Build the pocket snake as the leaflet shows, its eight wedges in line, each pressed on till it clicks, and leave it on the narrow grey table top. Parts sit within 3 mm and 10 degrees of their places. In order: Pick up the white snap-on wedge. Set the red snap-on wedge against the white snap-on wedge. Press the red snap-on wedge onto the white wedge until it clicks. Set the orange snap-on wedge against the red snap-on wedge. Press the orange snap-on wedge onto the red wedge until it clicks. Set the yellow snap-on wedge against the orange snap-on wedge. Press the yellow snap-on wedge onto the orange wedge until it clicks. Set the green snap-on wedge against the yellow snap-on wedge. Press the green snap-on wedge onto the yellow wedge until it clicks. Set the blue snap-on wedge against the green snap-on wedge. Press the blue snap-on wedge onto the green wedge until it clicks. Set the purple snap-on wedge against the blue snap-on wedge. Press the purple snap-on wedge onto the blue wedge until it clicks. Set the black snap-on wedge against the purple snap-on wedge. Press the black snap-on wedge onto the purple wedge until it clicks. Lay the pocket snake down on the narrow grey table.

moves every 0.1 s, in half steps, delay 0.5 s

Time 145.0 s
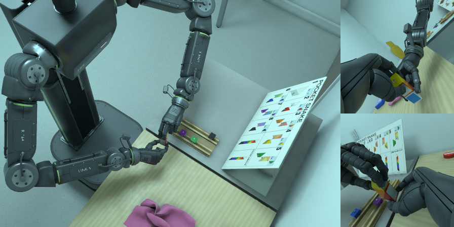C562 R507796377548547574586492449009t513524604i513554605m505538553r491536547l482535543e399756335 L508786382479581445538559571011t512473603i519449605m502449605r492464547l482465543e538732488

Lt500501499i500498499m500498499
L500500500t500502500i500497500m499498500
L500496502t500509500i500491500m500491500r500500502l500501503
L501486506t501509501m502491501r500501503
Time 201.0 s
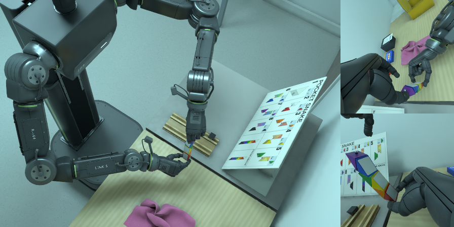C562 R528795363568552551569477431010t513523604i513554605m505538553r491536547l482535543e410766344 L530764372507600498532499595021t513484604i512437605m505464562r491466555l482468550e539722468

Le497490484
L498498502500504498500
hold
hold
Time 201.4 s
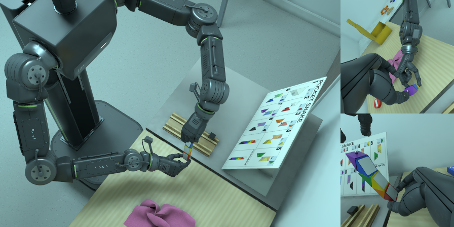C562 R528795363568552551569477431010t513523604i513554605m505538553r491536547l482535543e410766344 L529764372509600499573494569021t513484604i512437605m505464562r491466555l482468550e536722459

hold
Lt500503501i501496501m500500504
Lt499511501i502488501m499496519
Lt500519500i504481500m498476537
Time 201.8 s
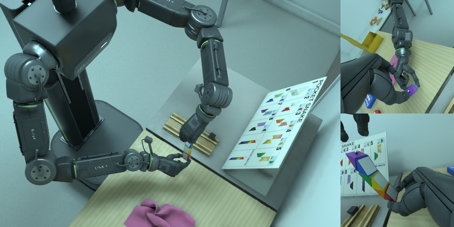C562 R528795363568552551569477432010t513523604i513554605m505538553r491536547l482535543e409766344 L529764372510599499579493561021t513484604i512437605m505464562r491466555l482468550e536720458

Lt500522498i505481499m500456537
Lt500517498i505485498m501453523
Li504492498m502471506
Rt500514495i502487496 Li502497499m501485500
hold
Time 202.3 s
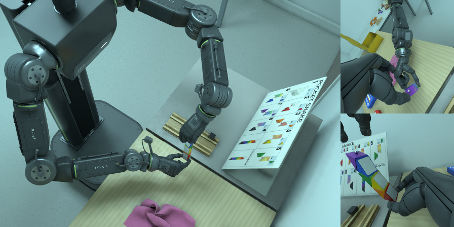C562 R528795363568552551569477432010t513523604i513554605m505538553r491536547l482535543e409766344 L529764372510599499579493562048t513498605i515422606m504453592r491466555l482468550e536720458

hold
hold
hold
Rt503514496i502486496
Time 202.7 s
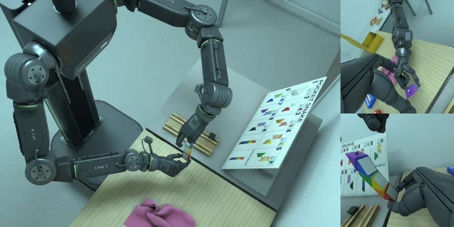C562 R528795363568552551569477432010t512524604i513554605m505538553r491536547l482535543e409766344 L529764372510599499578493562081t512510603i520412605m505414605r491466555l482468550e536720458

hold
hold
hold
hold
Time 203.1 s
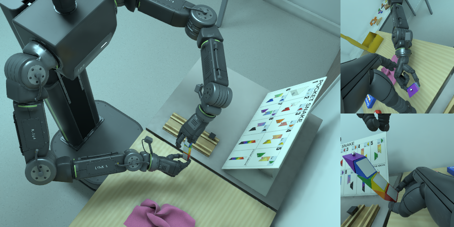C562 R528795363568552551569477432009t511524603i513554605m505538553r491536547l482535543e409766344 L529764372510599499578493562081t512511603i520412605m505411605r491466555l482468550e536720458

hold
hold
hold
hold
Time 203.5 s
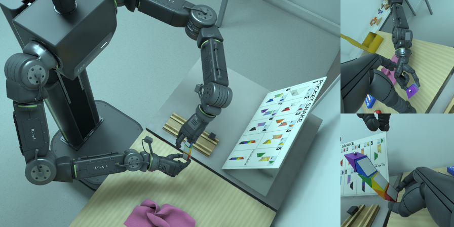C562 R528795363568552551569477432009t512524603i513554606m505538553r491536547l482535543e409766344 L529764372510599499578493562081t512511603i520412605m505411605r491466555l482468550e536720458

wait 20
Rt503514496
hold
hold
hold
hold
hold
hold
hold
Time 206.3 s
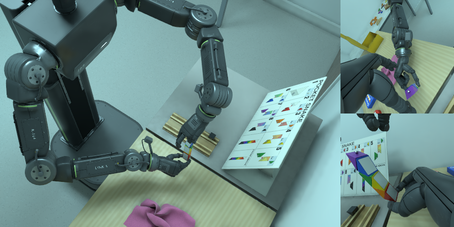C562 R528795363568552551569477432009t513524604i513554606m505538553r491536547l482535543e409766344 L529764372510599499578493562081t512511603i520412605m505411605r491466555l482468550e536720458

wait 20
Rt501513496
hold
hold
hold
hold
hold
hold
hold
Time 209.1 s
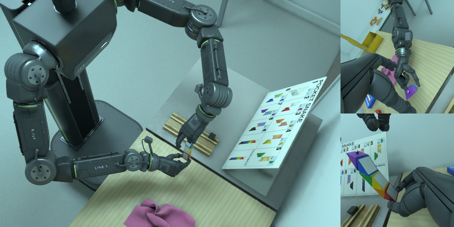C562 R528795363568552551569477432009t513524603i513554606m505538553r491536547l482535543e409766344 L529764372510599499578493562081t512511603i520412605m505411605r491466555l482468550e536720458

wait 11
Rt501513497i503485495
hold
hold
hold
hold
hold
hold
hold
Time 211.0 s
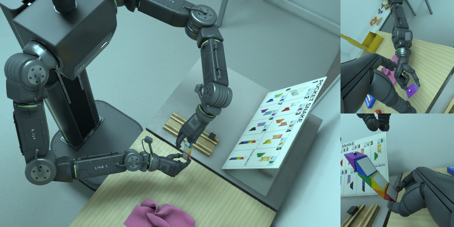C562 R528795363568552551569477432010t512523604i514554605m505538553r491536547l482535543e409766344 L529764372510599499578493562081t512511603i520412605m505411605r491466555l482468550e536720458

Rt503514496i501486495
hold
hold
hold
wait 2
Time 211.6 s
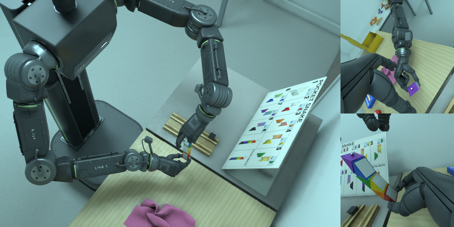C562 R528795363568552551569477432010t512523604i514554605m505538553r491536547l482535543e409766344 L529764372510599499578493562081t512511603i520412605m505411605r491466555l482468550e536720458

hold
hold
hold
hold
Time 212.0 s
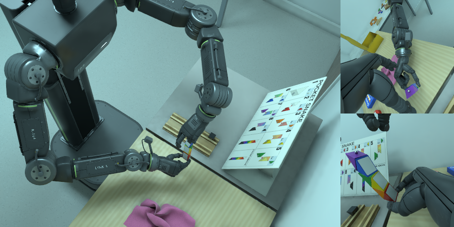C562 R528795363568552551569477432010t513523604i513553605m505538553r491536547l482535543e409766344 L529764372510599499578493562081t512511603i520412605m505411605r491466555l482468550e536720458

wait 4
L501502504t500491502i500505501m500504500
L503506505500498502500t500485502i500510501m500510500
L507510505t500484501i500511500m500512500
L508514507499498504500t500489500m500512500
L510516506499498504500t500491499i500507499m500512500
L510518506499498504500t500495500i500509500m500511500
L507522505501498504500t500496500i500504500m500505500
L505524503t500498500i500504500m500503500
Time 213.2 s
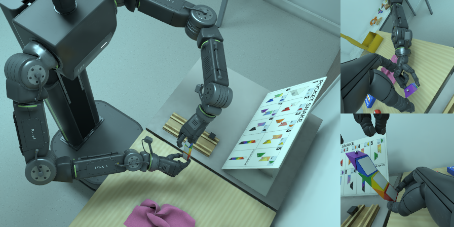C562 R528795363568552551569477432010t513523604i513553605m505538553r491536547l482535543e409766344 L530765372509600499578493562064t512498605i520423606m505419605r491466555l482468550e536721458

L500524502500500502500t500493499m500503499
L498522500t500499500m500501500
L496520499t501493499i500504499m500504499l501500499
L496516499t500503501i500501500m500499501l501500500
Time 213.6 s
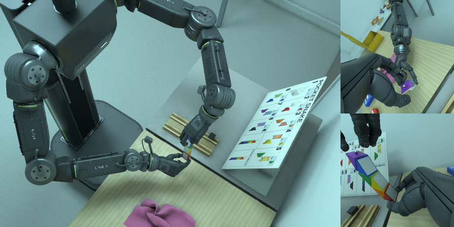C562 R528795363568552551569477432010t513523604i513553605m505538553r491536547l482535543e409766344 L532768373507600499578495563045t512489605i520432606m505432605r491466555l482468550e536723458

L496512501t500503500m500499500
L498508500t500499500i500502500m500502500
Lt500495500i500505500m500505500
L498500502500500502500t500495500
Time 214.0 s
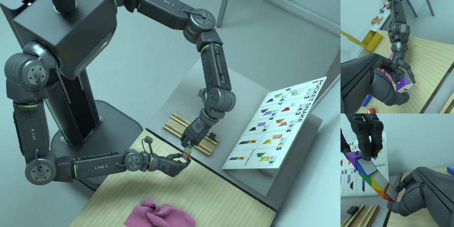C562 R528795363568552551569477432010t513523604i513553605m505538553r491536547l482535543e409766344 L532772372506600499578496563039t513485604i520434605m505434605r491466555l482468550e535726458

Lt500496500i500505500m500505500
Lt500496500i500505500m500505500
Lt500496500m500505500
Lt500496500i500505500m500505500
